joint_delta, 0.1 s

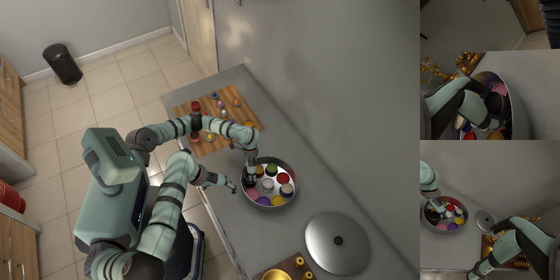R joints 144 46 -88 109 -110 97 -117, 404 21 367, 0 0 -100, 100 0 0, 81, tips 13 -10 103, 18 89 104, 3 90 105. L joints 46 52 -24 93 117 -95 -15, 516 222 74, 0 0 -100, -24 97 0, 46, tips 14 -10 105, 18 -69 105, 3 -69 105. Torso joints 228. Base. Camera 489 -365 1232, -12 55 -82, 99 8 -9

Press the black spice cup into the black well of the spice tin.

R500500500501500500500500 L482485498491475516477485t500486498i500510499m500504499 B500500500
